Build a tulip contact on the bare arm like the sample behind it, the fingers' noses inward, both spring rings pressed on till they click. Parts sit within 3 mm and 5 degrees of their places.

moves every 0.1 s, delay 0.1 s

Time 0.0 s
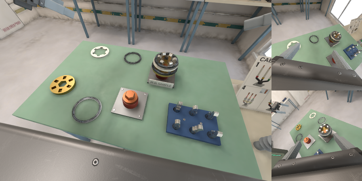C555 R574533324434558548571526566110e654531255 L444537359563562546560498420110e360528295

hold
R500498500 L500499500
R500495500e500495500 L500495500e500496500
R500491500e500491500 L500491500e500490500
R500486500e500486500 L500486500e500485500
R500482499e500482500 L500482499e500482500
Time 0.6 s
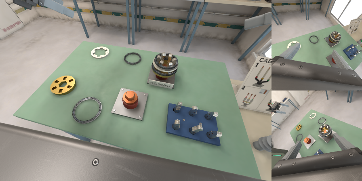C555 R574533324434558548571526566110e654530255 L444537359563562546560498420110e360527295

R500477499e500478500 L500477499e500479500
R500474500e499475501 L500474500e501476501
R500473500e499475501 L500473500e501475501
R500474500e499476501 L500474500e501475501
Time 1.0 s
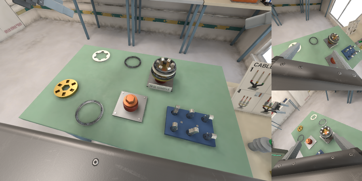C555 R574532324434558548571526566110e654530255 L444536359563562546560498420110e360528295

R500477500e500477500 L500477500e500477500
R500479500e500478500 L500478500e500478500
R500478500e500478500 L500478500e500478500
R500479500e500479500 L500479500e500479500
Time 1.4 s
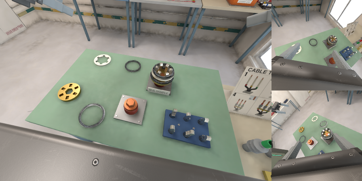C555 R574532324434558548571526566110e654530256 L444535359563562546560498420110e360527295

R500478500e500478500 L500478500e500478500
R500479499e500478500 L500478500e500478500
R500477499e500478500 L500477499e500477500
R500477500e500477500 L500477499e500477500
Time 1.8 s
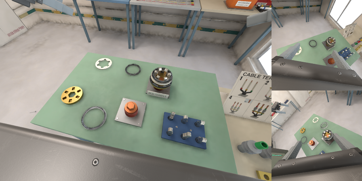C555 R574532324434558548571526566110e654530256 L444535359563562546560498420110e360527295

R500476500e500476500 L500476500e500476500
R500476500e500476500 L500476500e500476500
R500476500e500477500 L500476500e500476500
R500478500e500478500 L500478500e500478500
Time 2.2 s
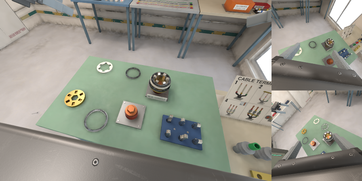C555 R574532324434558548571526566110e654529256 L444535359563562546560498420110e360526295

R500479500e500478500 L500479500e500479500
R500479500e500478499 L500479500e500479500
R500478500e500479500 L500478500e500478500
R500479499e500480500 L500479500e500479500
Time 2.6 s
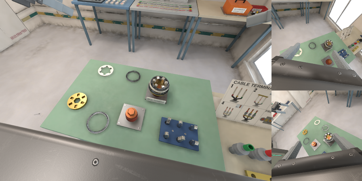C555 R574532324434558548571526566110e654530256 L444535359563562546560498420110e360527295

R500480499e500480500 L500480499e500480500
R500480500e500479499 L500480500e500480500
R500481500e500480500 L500480500e500480500
R500479500e500479500 L500478500e500479500
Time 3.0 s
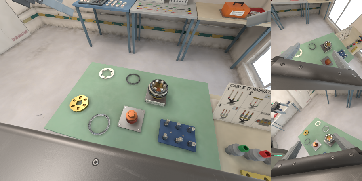C555 R574532324434558548571526566110e654530255 L444535359563562546560498420110e360527295

R500479500e500479500 L500479500e500479500
R500481500e501480500 L500482500e499480499
R500486500e501483499 L500486500e498483498
R500491500e501489499 L500491499e498489499
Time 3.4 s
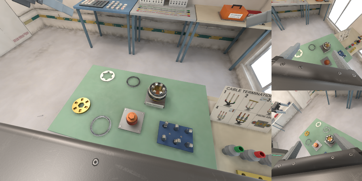C555 R574533324434558548571526566110e654529255 L444536359563562546560498420110e360527295

hold
R500498500 L500499500
hold
hold
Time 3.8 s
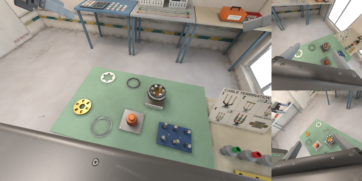C555 R574534324434558548571526566110e654531255 L444538359563562546560498420110e360529295

hold
hold
B497500502
B486500510
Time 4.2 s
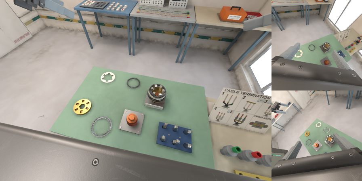C555 R574534324434558548571526566110e654531255 L444537359563562546560498420110e360529295

B471499522
R497497494 B457499534
L494496489 B448498540
B444498542
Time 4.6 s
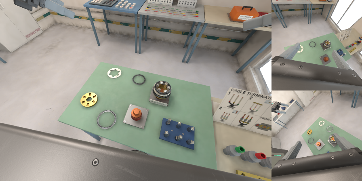C555 R574534324434558548571526566110e655531254 L444538359563563546560498420110e361528298

B446498541
B453499534
L506501506 B465499525
B481500514
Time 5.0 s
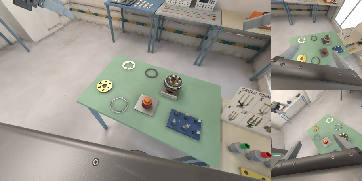C555 R574533325435558549571525566110e656531258 L443537359563562547560499420110e362529300

R504503507 L504502507
hold
hold
hold
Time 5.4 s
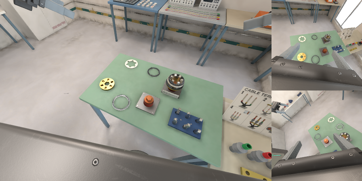C555 R574534324434558548571526566110e654531255 L444537359563562546560498420110e360529295

hold
hold
hold
R500500501
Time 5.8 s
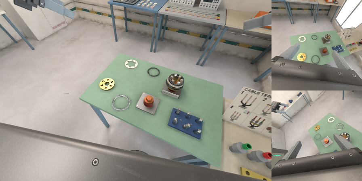C555 R574534325434558548571526566110e655531256 L444537359563562546560499420110e360529296

hold
hold
R500510499 L500510500
R500522497500499499500 L500522500
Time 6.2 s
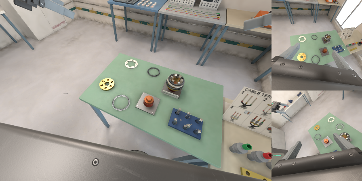C555 R574535324434558548571526566110e655532255 L444539359563562546560499420110e360529295

R501538495499498497500 L499537504499499501500
R503548494498497495488 L499548510498497503496
R504555493497495493500 L498555516497496504500
R505557490496493492474 L498555519496496505489
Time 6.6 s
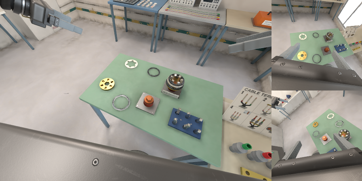C555 R574550323436562545570523568110e656537253 L443554362560565547562499422106e358534295

R505557488496492490500 L498553521496495505500
R506556486497491489475 L498552522496494505495e508509514
R507556485497491488500 L497552523496494506500e511508517
R507556485497491488487 L497552524495494506494e512509519
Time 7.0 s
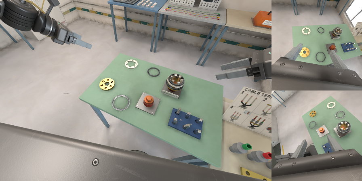C555 R577573318441573535564517575069e658544251 L443576371552571547568499426094e360540299

R507556486497491488500 L498552524495494506500e514512521
R506556487497491488489 L497552524495494505495e516512521
R506556488498492489500 L497552523495495505500
R506556488498493489494e497516506 L497553522495495505495
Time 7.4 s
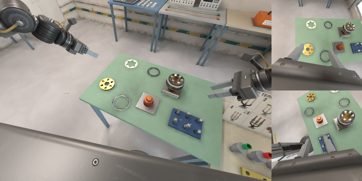C555 R579596312450583525557510582046e657550253 L441597380543579545573499432083e366544307

R506556489498493490500e497515506 L498553520496495505500
R505555490499494491500e497518506 L498553518496495504500
R505555492499495492500 L499553517496496504500
R504556492500495493500 L498554515497496504500
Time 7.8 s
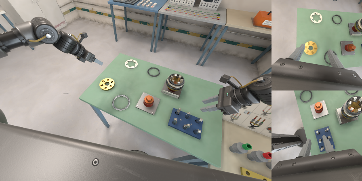C555 R581619308459589519550504587040e656556255 L440619389535584542578499437078e373550315

R503554494500496495500 L499554513497496503500
R503555494500497495500 L498556511497497502500
R503555496500498496500 L499554510498497502500e519523511
R502555496500498497500 L499555509499498502500
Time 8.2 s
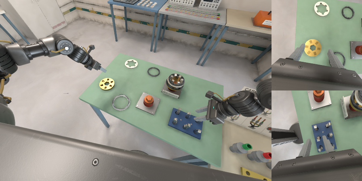C555 R583642305465592516545501589040e654567257 L440641394529587539580499441078e380560321

R501550497500498498500 L500555507499498501500
R501544498 L500555505499499501500
R500533500 L500551503
R500523500 L499544502500499500500
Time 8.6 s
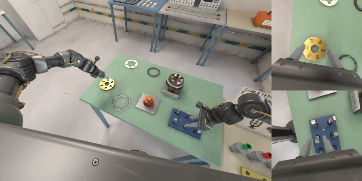C555 R583663304467593515543501590040e651579256 L440665397527589538582500442078e389572325

R500511500 L499534500500499500500
L500523500
R500499500 L500512500
hold
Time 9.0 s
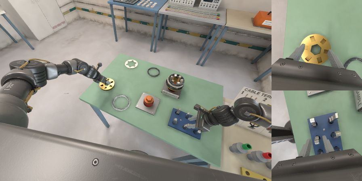C555 R583667304467593515543500590040e650582256 L440678397526589538582500443078e395582325

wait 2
R500500500
L501501500
L502507500
L502514500
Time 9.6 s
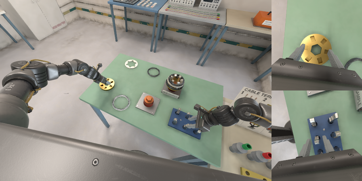C555 R583667304467593515543500590040e650582256 L440678397526589538582500443078e395582325

L502518500500501500500
L501517500
L500510500
L500504499
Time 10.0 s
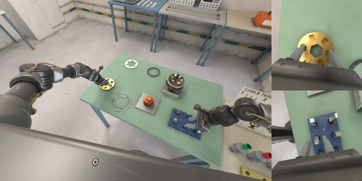C555 R583667304467593515543500590040e650582256 L440685397527589538582500442078e399587325

hold
L500500500500500500460
L500500500500500500460
L500500500500500500460
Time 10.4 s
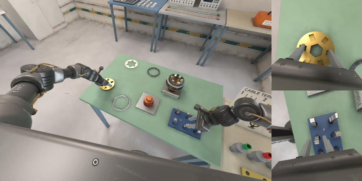C555 R583667304467593515543500590040e650582256 L440686397527589538582500442068e400587325

L500500500500500500460
L500500500500500500490
L500500500500500500490
L500500500500500500490
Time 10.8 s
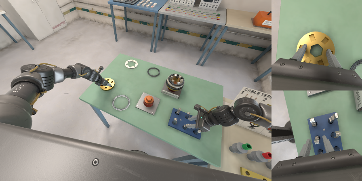C555 R583667304467593515543500590040e650582256 L440686397527589538582500442067e400587326

hold
hold
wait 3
L501489499
L505477498
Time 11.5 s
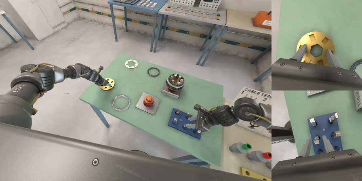C555 R583667304467593515543500590040e650582255 L440685396526589537582500442067e399586325

L517464494501499500500
L530456485501498500500
L541459478500498499500
L547466476500498499500e503487507
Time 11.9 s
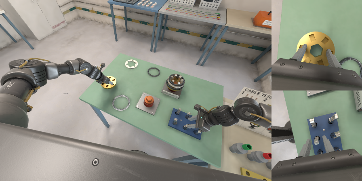C555 R583667304467593515543500590040e651582255 L448673392525589538583501444067e395580325

L549475475500498499500e511492509
L550478475501497499500e516495510
L552480474501497499500e524498512
L552482473e529499513
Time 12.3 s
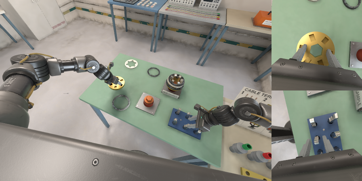C555 R583667304467593515543500590040e650582255 L467664382524589539585500447067e398577328

L552484472500498500500
L551485472500497500500
L552487473500497499500
L552489473501498499500
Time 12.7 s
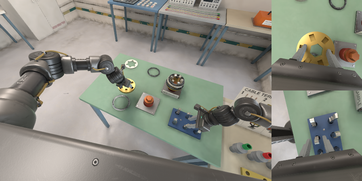C555 R583667304467593515543500590040e650582255 L491658371522589540587500451067e416578335

L551492472501498500500
L551493471500498500500
L551494472500497500500
L550497473500497499500
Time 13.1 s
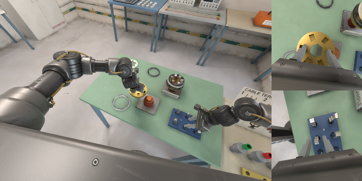C555 R583667304467593515543500590040e650582255 L512657360520589541589500454067e437580337

L544501476
L534505481501499500500
L520510488501499500500
L508511494
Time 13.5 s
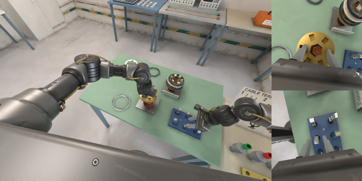C555 R583667304467593515543500590040e650582255 L526659353520589542590500456067e451582336

L500507498
hold
hold
hold
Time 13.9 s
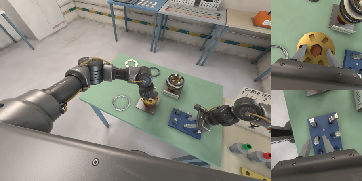C555 R583667304467593515543500590040e650582255 L527662352520589542590500457067e454585334

hold
hold
hold
hold
